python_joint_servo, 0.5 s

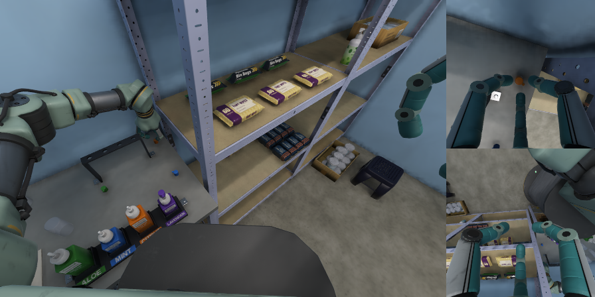R joints -29 130 89 124 -79 130 119, 229 -220 1315, 0 0 -100, -8 100 0, 45, tips 0 -31 147, 26 15 146, -26 15 146. L joints 88 37 -108 71 -123 79 13, 637 326 901, 21 15 -97, 98 -8 19, 31, tips 0 23 146, 21 -12 147, -20 -11 146. Torso joints 414. Base. Camera 104 3 1445, 65 2 -76, 4 -100 0
right.servo_j([-0.513, 2.266, 1.556, 2.168, -1.374, 2.275, 2.083])
right.gripper.move(0.045)
right.move_thumb(0.000, -0.031, 0.147)
right.move_index(0.026, 0.015, 0.146)
right.move_middle(-0.026, 0.015, 0.146)
left.servo_j([1.539, 0.644, -1.887, 1.247, -2.146, 1.380, 0.232])
left.gripper.move(0.031)
left.move_thumb(0.000, 0.023, 0.146)
left.move_index(0.021, -0.012, 0.147)
left.move_middle(-0.020, -0.011, 0.146)
torso.move(0.414)
base.move(0.000, 0.000, 0.000)

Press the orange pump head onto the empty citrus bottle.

right.move_index(0.026, 0.016, 0.147)
right.move_middle(-0.026, 0.016, 0.147)
left.servo_j([1.477, 0.628, -1.879, 1.200, -2.151, 1.324, 0.234])
left.gripper.move(0.012)
left.move_thumb(0.000, 0.018, 0.144)
left.move_index(0.014, -0.008, 0.145)
left.move_middle(-0.013, -0.008, 0.144)
base.move(0.000, 0.000, 0.001)
